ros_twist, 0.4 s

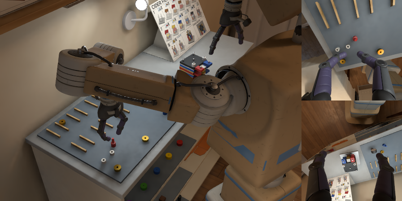R 387 -133 267, 0 0 -100, 0 100 0, 126, tips 0 -74 146, 0 74 147. L 350 378 94, 0 0 -100, 18 -98 0, 26, tips 0 22 146, 0 -21 147. Base. Camera -397 690 871, 67 -41 -62, -53 -85 0

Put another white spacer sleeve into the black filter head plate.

right_twist: {linear: {x: 0.000, y: -0.001, z: 0.000}, angular: {x: 0.00, y: 0.00, z: 0.00}}
right_gripper: {position: 0.126}
right_thumb: {thumb_x: 0.000, thumb_y: 0.000, thumb_z: 0.000}
right_index: {index_x: 0.000, index_y: 0.000, index_z: 0.000}
left_twist: {linear: {x: 0.000, y: 0.000, z: 0.000}, angular: {x: 0.00, y: 0.00, z: 0.00}}
left_gripper: {position: 0.026}
left_thumb: {thumb_x: 0.000, thumb_y: 0.000, thumb_z: 0.000}
left_index: {index_x: 0.000, index_y: 0.000, index_z: 0.000}
cmd_vel: {linear: {x: -0.017, y: 0.039}, angular: {z: -0.001}}
